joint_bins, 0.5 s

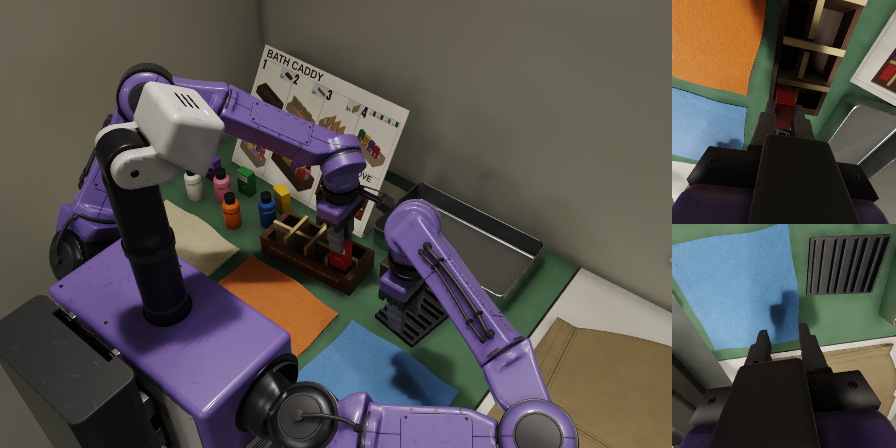R joints 111 65 93 131 -25 -126 21, 357 -206 162, 0 0 -100, 100 1 0, 39. L joints 147 1 42 97 135 71 -54, 454 10 124, 0 0 -100, 99 11 0, 23. Torso joints 610. Base. Camera -251 -552 1062, 55 45 -70, 63 -78 0

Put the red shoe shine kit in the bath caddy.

128 128 128 128 128 128 128 106 124 127 127 130 127 121 132 48 128 128 128 128
